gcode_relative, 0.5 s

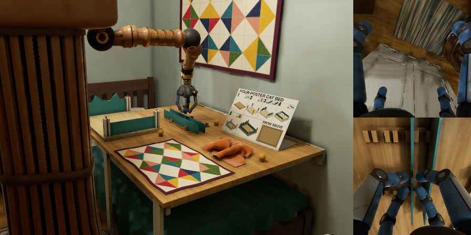R 523 -763 104, 0 0 -100, 43 90 0, 28, tips 0 -23 179, 24 0 179, 0 24 179, -24 0 179. L 664 328 39, 0 0 -100, 0 -100 0, 195, tips 0 110 179, 110 0 179, 0 -110 179, -110 0 179. Base. Camera -1393 -290 645, 94 -20 -29, -20 -98 2

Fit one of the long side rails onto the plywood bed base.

T1 G91 G1 X0.5 Y0.1 Z-40.2 A0.4 B0.3 C-0.4 S27.9
